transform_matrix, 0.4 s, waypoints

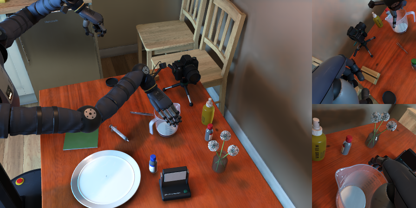R 717 -89 858, 19 9 -98, 40 -92 0, 96, tips 15 -29 113, 21 123 113, 4 123 114, -13 123 111, -29 119 90. L 490 291 1059, 0 0 -100, -91 42 0, 7, tips 18 -31 106, 18 -63 107, 6 -43 74, -10 -40 66, -21 -39 60. Base. Camera 407 -983 1782, 20 71 -68, 96 -28 -1
right matrix: 0.895 0.403 0.193 0.717 0.393 -0.915 0.086 -0.089 0.211 -0.001 -0.978 0.858; gripper: 0.096; thumb: 0.015 -0.029 0.113; index: 0.021 0.123 0.113; middle: 0.004 0.123 0.114; ring: -0.013 0.123 0.111; little: -0.029 0.119 0.090
left matrix: -0.425 -0.905 0.002 0.490 -0.905 0.425 -0.002 0.291 0.001 -0.003 -1.000 1.059; gripper: 0.007; thumb: 0.018 -0.031 0.106; index: 0.018 -0.063 0.107; middle: 0.006 -0.043 0.074; ring: -0.010 -0.040 0.066; little: -0.021 -0.039 0.060
base: 0.000 0.000 0.000

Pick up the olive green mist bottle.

right matrix: 0.895 0.403 0.193 0.716 0.393 -0.915 0.086 -0.089 0.211 -0.001 -0.977 0.923; thumb: 0.015 -0.030 0.113; index: 0.021 0.122 0.114; middle: 0.004 0.123 0.115
left matrix: -0.425 -0.905 0.002 0.490 -0.905 0.425 -0.001 0.291 0.000 -0.002 -1.000 1.058; middle: 0.006 -0.043 0.073
